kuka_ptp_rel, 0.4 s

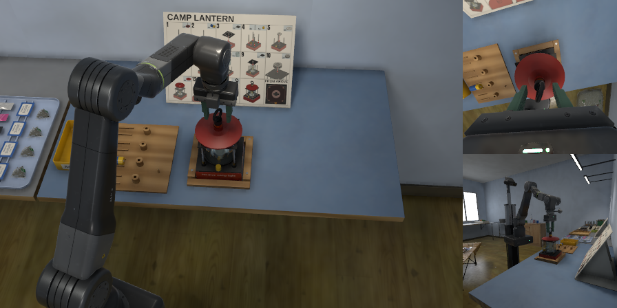R joints 0 44 65 0 71 169, 646 -65 999, 0 0 -100, 19 -98 0, 52. Torso joints 462. Camera -192 -496 2067, 55 26 -80, 39 -92 -3

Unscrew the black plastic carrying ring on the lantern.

PTP_REL {A1 0.01, A2 0.03, A3 -0.07, A4 0.03, A5 0.11, A6 0.30}
GRIP(11.8)
